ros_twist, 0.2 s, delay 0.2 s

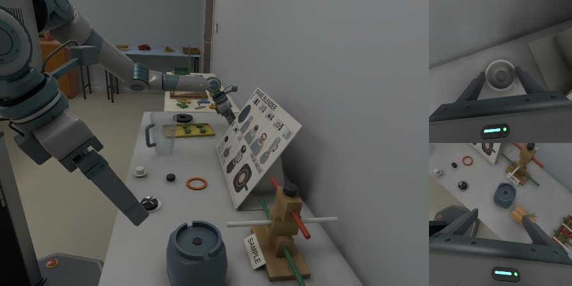R 513 -249 283, 29 37 -88, 78 -63 0, 128. L 657 699 37, 54 5 -84, 9 -100 1, 89. Base. Camera 709 -596 550, -12 90 -42, 99 15 6

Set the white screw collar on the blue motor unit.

right_twist: {linear: {x: 0.000, y: 0.000, z: 0.000}, angular: {x: 0.00, y: 0.00, z: 0.00}}
right_gripper: {position: 0.128}
left_twist: {linear: {x: -0.011, y: -0.026, z: 0.263}, angular: {x: 0.01, y: 0.00, z: -0.38}}
left_gripper: {position: 0.079}
cmd_vel: {linear: {x: 0.000, y: 0.000}, angular: {z: 0.00}}
